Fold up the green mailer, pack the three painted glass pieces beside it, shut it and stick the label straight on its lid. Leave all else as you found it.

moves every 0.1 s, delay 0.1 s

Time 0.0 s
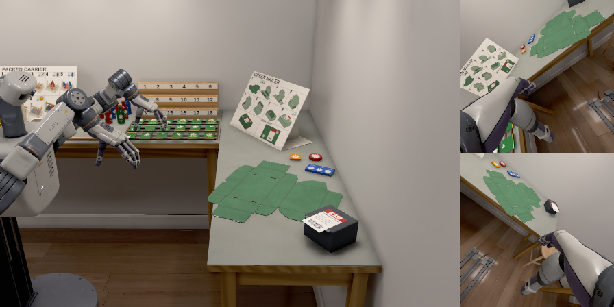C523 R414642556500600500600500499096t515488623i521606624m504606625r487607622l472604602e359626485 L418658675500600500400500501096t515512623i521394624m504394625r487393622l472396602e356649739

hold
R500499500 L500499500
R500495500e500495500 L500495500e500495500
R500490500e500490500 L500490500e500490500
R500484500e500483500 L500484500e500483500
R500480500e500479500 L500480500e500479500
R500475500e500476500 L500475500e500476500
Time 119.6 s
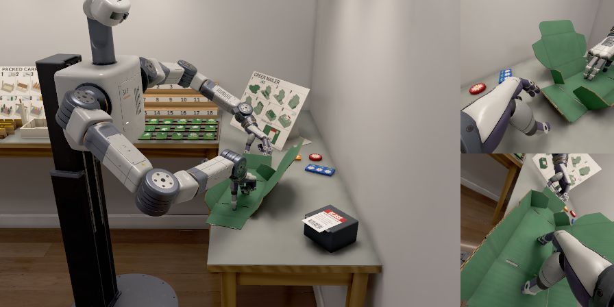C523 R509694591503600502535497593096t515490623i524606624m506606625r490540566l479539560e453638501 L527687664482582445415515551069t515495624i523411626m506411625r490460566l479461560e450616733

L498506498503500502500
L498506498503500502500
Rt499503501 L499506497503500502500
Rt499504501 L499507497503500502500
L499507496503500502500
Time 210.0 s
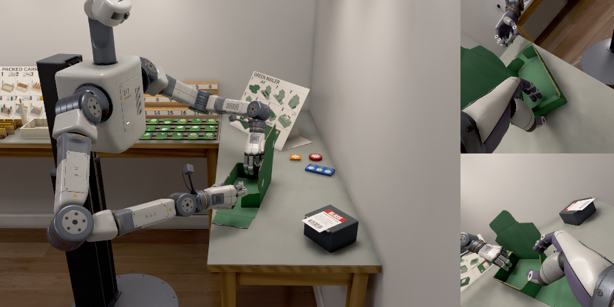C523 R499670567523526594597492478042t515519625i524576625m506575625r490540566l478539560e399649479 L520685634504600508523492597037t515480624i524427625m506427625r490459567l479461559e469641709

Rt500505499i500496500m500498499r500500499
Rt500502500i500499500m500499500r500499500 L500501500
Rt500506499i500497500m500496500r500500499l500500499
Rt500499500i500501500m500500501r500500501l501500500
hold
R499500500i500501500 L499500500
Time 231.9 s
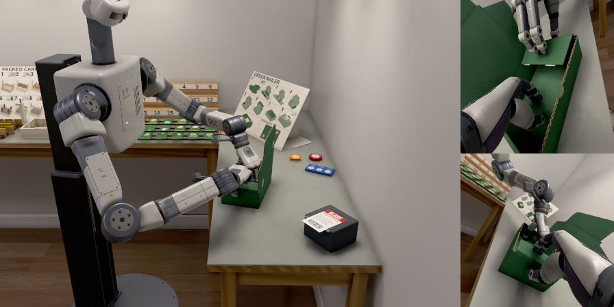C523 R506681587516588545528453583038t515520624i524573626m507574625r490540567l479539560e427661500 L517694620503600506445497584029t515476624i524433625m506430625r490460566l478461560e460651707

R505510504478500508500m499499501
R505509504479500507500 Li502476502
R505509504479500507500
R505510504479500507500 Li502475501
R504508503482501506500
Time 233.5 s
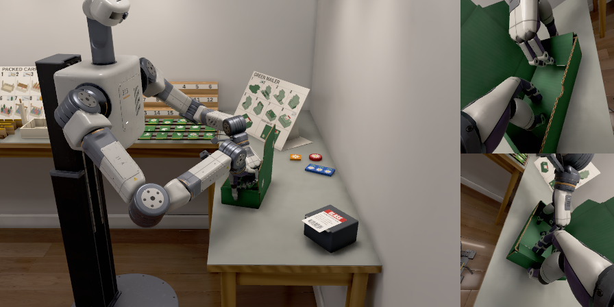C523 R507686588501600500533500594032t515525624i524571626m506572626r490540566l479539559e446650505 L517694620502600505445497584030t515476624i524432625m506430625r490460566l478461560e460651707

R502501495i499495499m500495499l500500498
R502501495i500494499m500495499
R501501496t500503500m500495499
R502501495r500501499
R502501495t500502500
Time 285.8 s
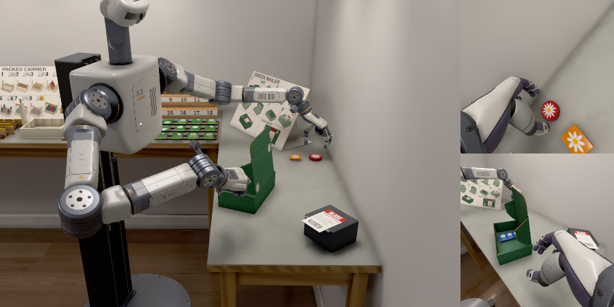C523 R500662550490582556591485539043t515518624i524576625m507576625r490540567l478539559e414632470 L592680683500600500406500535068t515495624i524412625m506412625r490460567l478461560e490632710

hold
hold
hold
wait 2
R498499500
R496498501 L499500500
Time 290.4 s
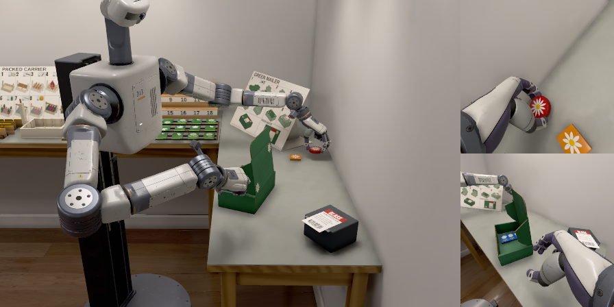C523 R499662550489582556591486539043t515518624i524576625m507576625r490540567l478539559e413632469 L591684682500600500407500536046t515484624i524423626m506422625r490459557l479460552e489634709

L453483480500514501500e473480531
L446490477500516501500e470476532
L441496474499517501500
L441497474499518500500
L441497474499518501500
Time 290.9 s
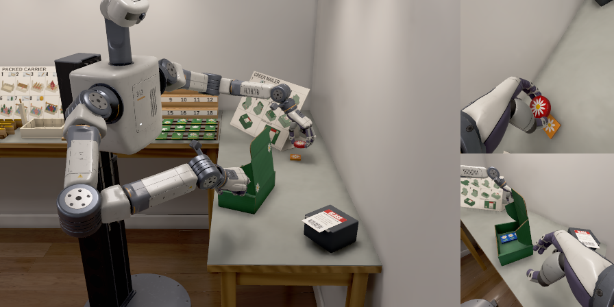C523 R499662550489582556591486539043t515518624i524576625m507576625r490540567l478539559e413632469 L571676674500600501416500554046t515484624i524423626m506421625r490458556l478459551e477624723

L442497474500518501500
L441497474500517501500
R500500500 L441497473499517500500
L443497471499515500500
L445497467499512501500
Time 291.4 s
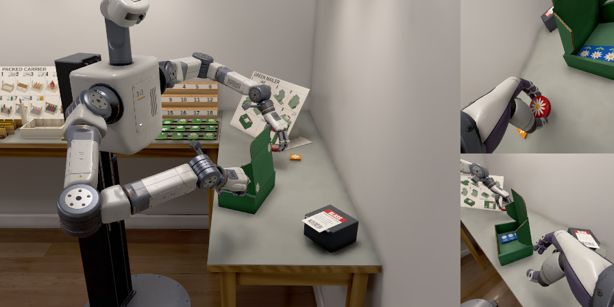C523 R499662550489582556591486539043t515518624i524576625m507576625r490540567l478539559e413632469 L541674660501600501436500577046t515484624i524423626m506422625r490458556l478459551e468600732

L450497462500507501500
L454498456
L461500450500496501500
L468500446499490501500
L476499442499484500500
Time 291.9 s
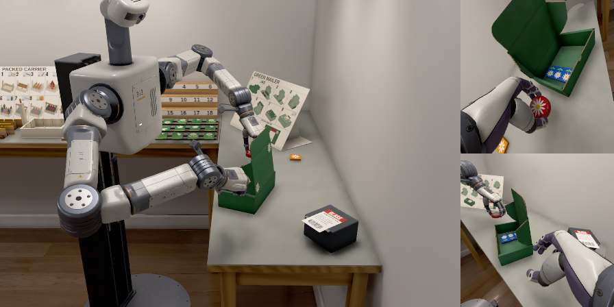C523 R499662550489582556591486539043t515518624i524576625m507576625r490540567l478539559e413632469 L520673644500600501442499581046t515484624i524423626m506421625r490458556l478459551e468602732

L481499440499481499500
L483499438500479499500
L484499437500479500500
L484499437500478500500
L485499440501479500500
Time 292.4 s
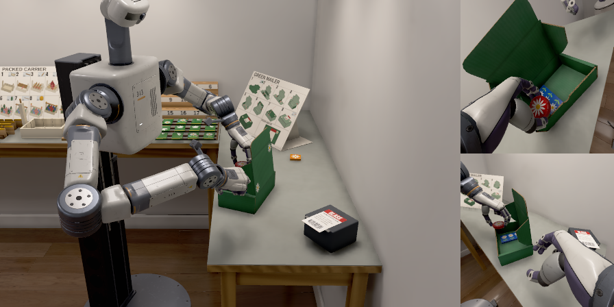C523 R499662550489582556591486539043t515518624i524576625m507576625r490540567l478539559e413632469 L510673613500600499419500558046t515484624i524423626m506421625r490458556l478459551e478654702

L489500460501486500500
L494500481
hold
hold
L500500500
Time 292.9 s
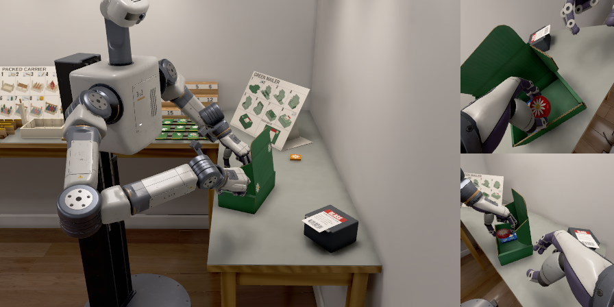C523 R499662550489582556591486539043t515518624i524576625m507576625r490540567l478539559e413632469 L506673600500600500410500544046t515484624i524423626m506422625r490458556l478459551e481663685

L504504497
L510511495
L515519494e499499502
L516524495e497500503
L513526495e495501504
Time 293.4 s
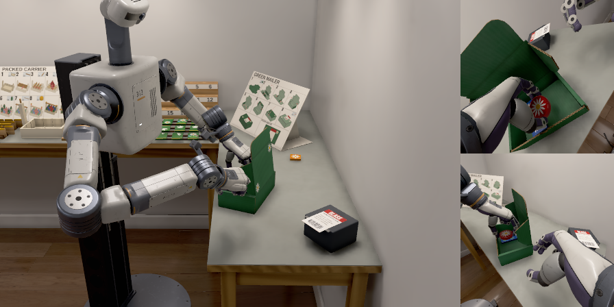C523 R499662550489582556591486539043t515518624i524576625m507576625r490540567l478539559e413632469 L509676599500600500410500545046t515484624i524423626m506421625r490458556l478459551e481663685

L510528496e492503504
L507527497e492503504
L504526499e491503504
L502521501e492502505
L502515505e494499508
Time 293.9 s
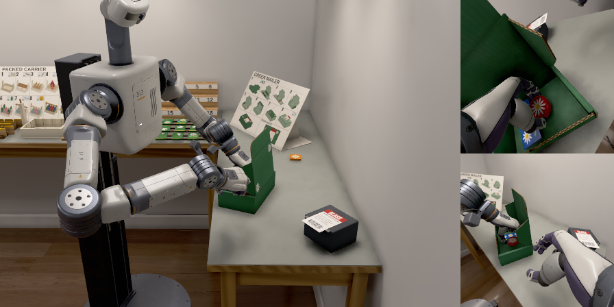C523 R499662550489582556591486539043t515518624i524576625m507576625r490540567l478539559e413632469 L513689597500600500411500545046t515484624i524423626m506421625r490458556l478459551e478664687

L503509508
L504506510
L503503507t501487498i499507499m501507498
L502502504t499500500i500501500m500501500
Lt500502500i500498500m500498500
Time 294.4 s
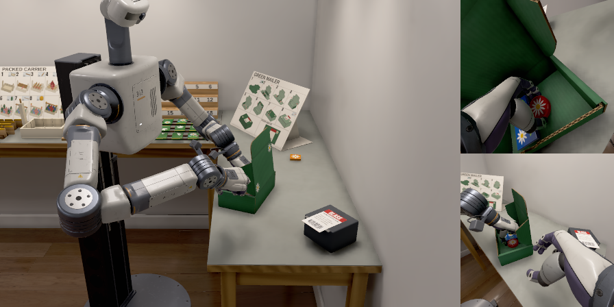C523 R499662550489582556591486539043t515518624i524576625m507576625r490540567l478539559e413632469 L515694600500600500410500545047t515484624i524423626m506421625r490458556l478459551e476663691

Lt500503500i500496500m499496500
L500500501t500507500i500492500m500492500r500501502l500501502
Lt500507500i500492500m500492500r500503503l501502503
Lt500504500m501493500r500501506l501501505
Lt501500500i500499500m501495500r500500504
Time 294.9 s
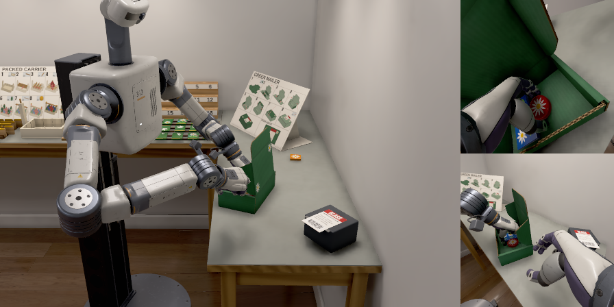C523 R499662550489582556591486539043t515518624i524576625m507576625r490540567l478539559e413632469 L515694600500600500410500545063t515492624i524414626m506414625r490460559l479461553e476663692

Li500502500r500501503l500500502
Lt500499500r500500502l500500502
Lm500499500r500500502
Lr500500502l500500502
Lm500500499r500500502l500500502
L500499500m500501500r500500502
L500490500
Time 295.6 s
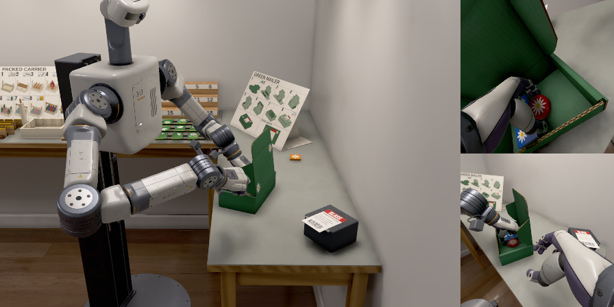C523 R499662550489582556591486539043t515518624i524576625m507576625r490540567l478539559e413632469 L515694600500600500410500545063t515492624i524415626m506411625r490460565l478461559e476663692

L500480500
L498471501m500503500
L494467502
L488465505
L484465509i500499500
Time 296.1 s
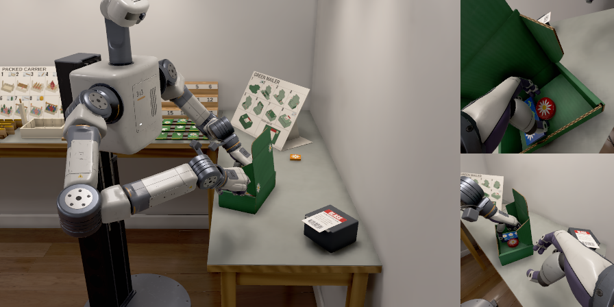C523 R499662550489582556591486539043t515518624i524576625m507576625r490540567l478539559e413632469 L514683601500600500410500545062t515492624i524415626m506414625r490460566l478461559e479661690

L486472523500506500500
L493482537501512500500m500499500
L501492549501517500500
L506497553500520501500
L509500555500521501500e475415575
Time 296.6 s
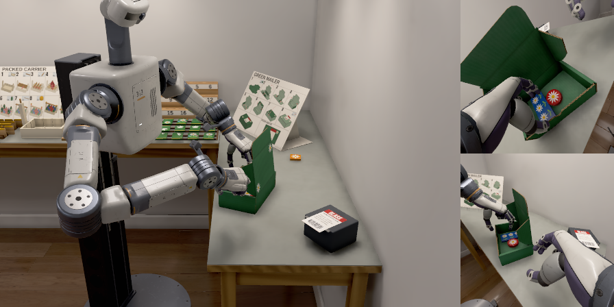C523 R499662550489582556591486539043t515518624i524576625m507576625r490540567l478539559e413632469 L510673613501600501417500555062t515492624i524414626m506414625r490460566l478461559e478652704

L510500555500521501500
L513500556500519500500
L517501556499516500500
L524501555499510500500
L531503553
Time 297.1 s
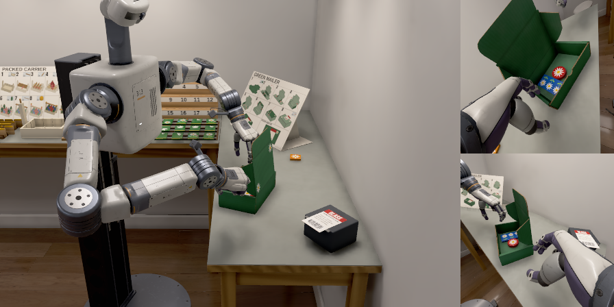C523 R499662550489582556591486539043t515518624i524576625m507576625r490540567l478539559e413632469 L516673641500600501440499580062t515492624i524414626m506414625r490460566l478461559e467598732

L538503548500495500500
L542505543500488500500
L543505537500483500500
L543506532500480500500
L542506528500479500500
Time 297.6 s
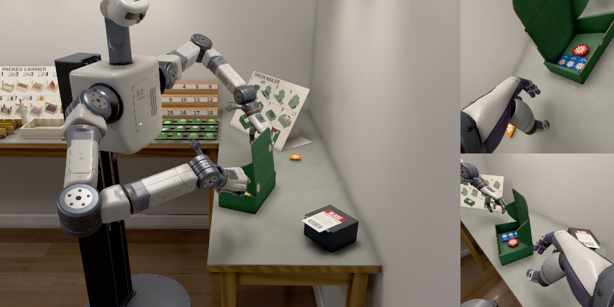C523 R499662550489582556591486539043t515518624i524576625m507576625r490540567l478539559e413632469 L532675660500600500432500573062t515492624i524414626m506414625r490460566l478461559e467589732

L542506526500479500500
L542505526500479499500
L543505526500479499500
L543506527501478499500
L542506526501478500500
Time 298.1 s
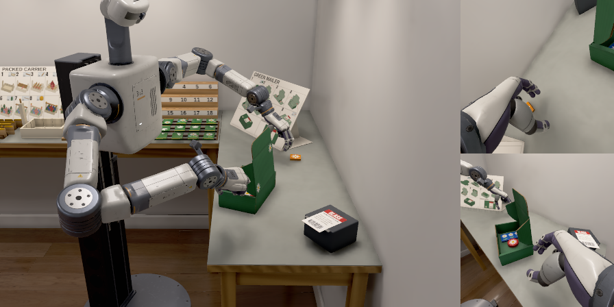C523 R499662550489582556591486539043t515518624i524576625m507576625r490540567l478539559e413632469 L552677672500600499412500547062t515492624i524414626m506414625r490460566l478461559e468604732

L542505526501479500500
L540505524501480500500
L527504516501486499500
L512502507
hold
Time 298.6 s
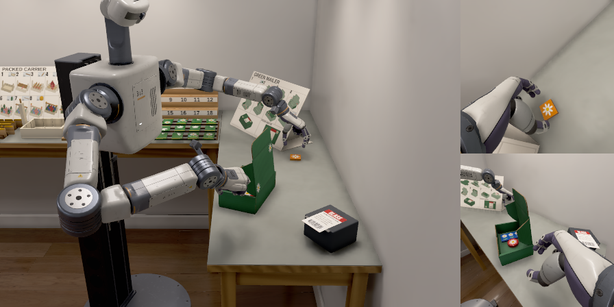C523 R499662550489582556591486539043t515518624i524576625m507576625r490540567l478539559e413632469 L570680683499600500401499517062t515492624i524414626m506414625r490460566l478461559e473623726

hold
hold
hold
L501514500
L501527500500499500500
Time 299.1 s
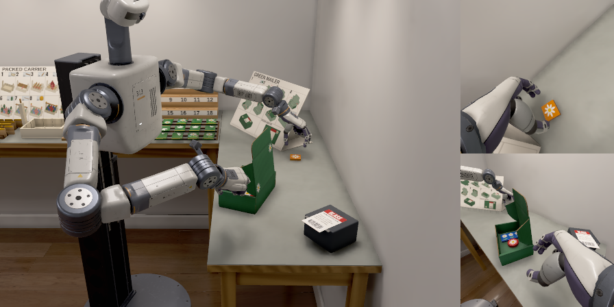C523 R499662550489582556591486539043t515518624i524576625m507576625r490540567l478539559e413632469 L570680684500600500401500515062t515492624i524414626m506414625r490460566l478461559e473623725

L500533500
L500527500
L500522500500499500500
L500519500
L500512500
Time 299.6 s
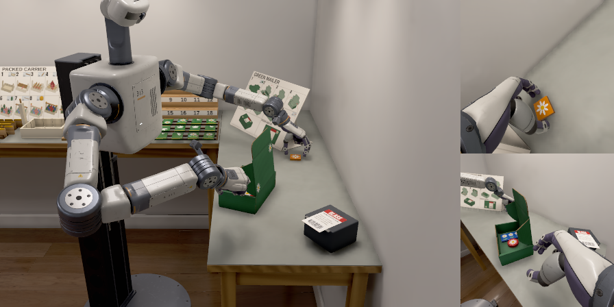C523 R499662550489582556591486539043t515518624i524576625m507576625r490540567l478539559e413632469 L570693684500600500401500514062t515492624i524414626m506414625r490460566l478461559e473630723

hold
hold
hold
Lt500495500i500504500m500505500
hold
Li500505500m500505500
